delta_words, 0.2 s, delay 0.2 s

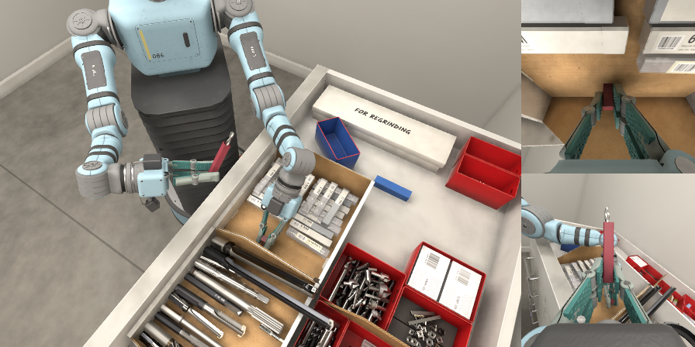R -119 600 385, 96 20 19, 26 -40 -88, 15. L 2 805 313, -34 79 -51, 84 1 -55, 16. Camera 839, -1 84 54, 100 1 0

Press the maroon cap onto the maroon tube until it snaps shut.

R right 0 close 15 L up 5 tipaway 0 close 15
